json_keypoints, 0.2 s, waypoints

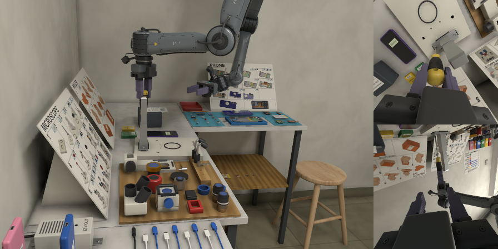R 313 -113 190, 42 91 -6, -91 42 0, 46. L 431 185 216, -2 3 -100, 33 94 2, 32. Base. Camera -113 1353 515, 28 -91 -31, -95 -31 5
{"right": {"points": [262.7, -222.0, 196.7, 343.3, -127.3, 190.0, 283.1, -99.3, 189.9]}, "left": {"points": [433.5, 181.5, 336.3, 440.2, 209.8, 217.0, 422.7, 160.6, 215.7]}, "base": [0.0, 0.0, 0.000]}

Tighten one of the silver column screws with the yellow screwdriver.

{"right": {"points": [262.4, -222.3, 196.9, 343.0, -127.6, 190.0, 282.9, -99.6, 189.9]}, "left": {"points": [433.7, 180.2, 337.2, 444.9, 200.7, 217.6, 417.7, 168.2, 217.0]}, "base": [-0.1, 0.2, 0.000]}
